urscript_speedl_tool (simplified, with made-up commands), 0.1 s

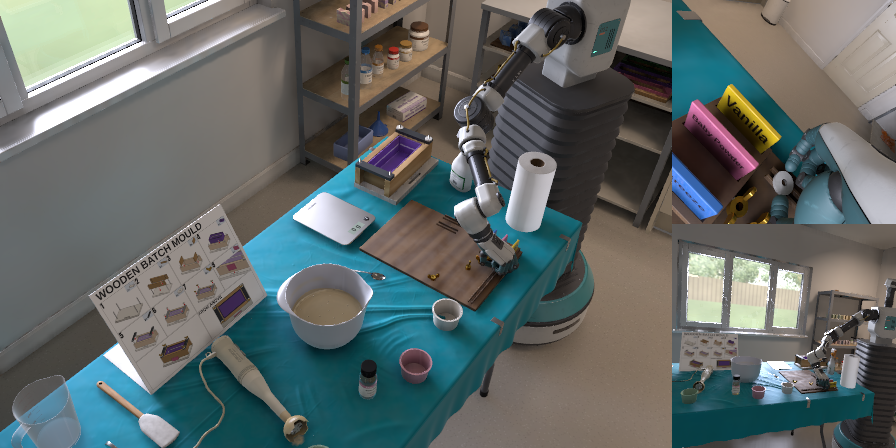R 471 1420 1372, 0 100 0, 91 0 -41, 15, tips 17 26 106, 17 68 107, 6 43 74, -10 40 66, -21 39 60. Base. Camera 1434, 0 67 74, 100 0 0

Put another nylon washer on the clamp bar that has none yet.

speedl(in_tool([0.000, 0.000, 0.000, 0.00, 0.00, 0.00]), a=5)
rq_move(234)
set_thumb([0.006, 0.025, 0.000])
set_index([0.007, -0.025, 0.000])
set_middle([0.000, 0.000, 0.000])
set_ring([0.000, 0.000, 0.000])
set_little([0.000, 0.000, 0.000])
set_base([0.000, 0.000, 0.00])
